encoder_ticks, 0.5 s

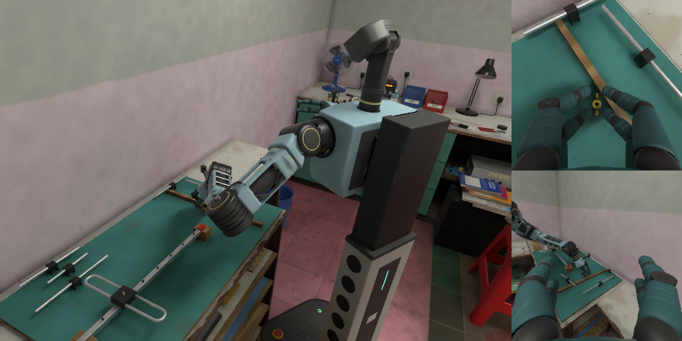R joints 4 50 -2 133 118 -51 34, 386 -80 368, 19 98 -7, 98 -18 12, 112, tips 19 -66 131, 19 66 131, -19 66 131, -19 -66 131. L joints -29 59 2 125 -146 53 -58, 425 341 57, 55 -3 -83, -6 -100 0, 14, tips 19 15 131, 19 -15 131, -19 -15 131, -19 15 131. Torso joints 701. Base. Camera -584 862 804, 71 -53 -47, -56 -83 9
2091,2622,2022,3564,3395,1472,2437,112,19,-66,131,19,66,131,-19,66,131,-19,-66,131,1721,2722,2072,3467,384,2656,1387,14,19,15,131,19,-15,131,-19,-15,131,-19,15,131,701,0,0,2048

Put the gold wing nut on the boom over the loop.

2091,2622,2022,3564,3395,1472,2437,112,19,-66,131,19,66,131,-19,66,131,-19,-66,131,1733,2710,2046,3446,368,2640,1383,14,19,15,131,19,-16,131,-19,-15,131,-19,15,131,701,0,0,2048
